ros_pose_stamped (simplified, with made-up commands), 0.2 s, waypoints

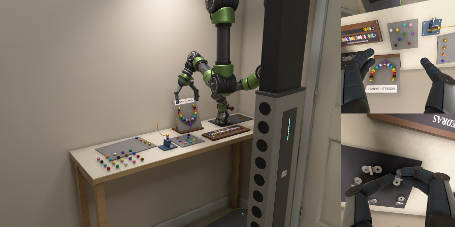R 405 -197 808, -5 1 -100, -19 98 2, 13, tips 0 -16 129, 12 13 130, -12 15 130. L 370 168 1043, -4 -6 -100, 33 94 -7, 100, tips 0 59 146, 12 -58 147, -12 -58 147. Base. Camera -920 1343 1487, 74 -61 -29, -63 -77 -1
right_pose: {position: {x: 0.4051, y: -0.1970, z: 0.8085}, orientation: {x: 0.094, y: -0.995, z: -0.007, w: 0.026}}
right_gripper: {position: 0.0125}
right_thumb: {thumb_x: 0.0000, thumb_y: -0.0156, thumb_z: 0.1285}
right_index: {index_x: 0.0115, index_y: 0.0133, index_z: 0.1295}
right_middle: {middle_x: -0.0115, middle_y: 0.0146, middle_z: 0.1303}
left_pose: {position: {x: 0.3697, y: 0.1676, z: 1.0434}, orientation: {x: -0.167, y: -0.985, z: 0.032, w: 0.016}}
left_gripper: {position: 0.1003}
left_thumb: {thumb_x: 0.0000, thumb_y: 0.0590, thumb_z: 0.1458}
left_index: {index_x: 0.0115, index_y: -0.0585, index_z: 0.1470}
left_middle: {middle_x: -0.0115, middle_y: -0.0585, middle_z: 0.1470}
base: {forward: 0.0000, left: 0.0000, turn_left: 0.000}

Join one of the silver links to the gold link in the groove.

right_pose: {position: {x: 0.4050, y: -0.1969, z: 0.8206}, orientation: {x: 0.094, y: -0.995, z: -0.008, w: 0.027}}
right_gripper: {position: 0.0104}
right_thumb: {thumb_x: 0.0000, thumb_y: -0.0144, thumb_z: 0.1281}
right_index: {index_x: 0.0115, index_y: 0.0131, index_z: 0.1294}
right_middle: {middle_x: -0.0115, middle_y: 0.0130, middle_z: 0.1296}
left_pose: {position: {x: 0.3697, y: 0.1677, z: 1.0434}, orientation: {x: -0.167, y: -0.985, z: 0.031, w: 0.016}}
left_gripper: {position: 0.1004}
left_thumb: {thumb_x: 0.0000, thumb_y: 0.0592, thumb_z: 0.1460}
